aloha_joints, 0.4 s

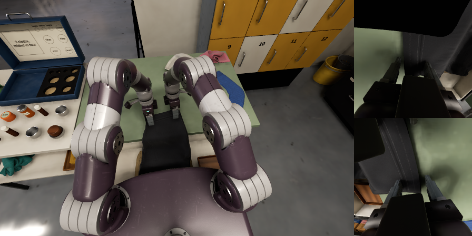R joints -15 53 15 73 2 47 -81, 500 -63 144, -13 -2 -99, 99 10 -14, 62. L joints -15 57 -4 94 4 40 -76, 474 65 149, -13 -1 -99, -99 -3 13, 63. Torso joints 678. Base. Head -8 58. Camera 12 -10 867, 52 -7 -85, -14 -99 0
[-0.268, 1.002, -0.074, 1.644, 0.072, 0.692, -1.326, 0.66, -0.269, 0.919, 0.255, 1.278, 0.027, 0.821, -1.421, 0.66, 0.678, 0.000, 0.000, 0.000, -0.141, 1.011]

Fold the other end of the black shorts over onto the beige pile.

[-0.267, 1.011, -0.074, 1.636, 0.072, 0.691, -1.327, 0.66, -0.270, 0.926, 0.256, 1.274, 0.027, 0.817, -1.421, 0.66, 0.678, 0.000, 0.000, 0.000, -0.142, 1.012]
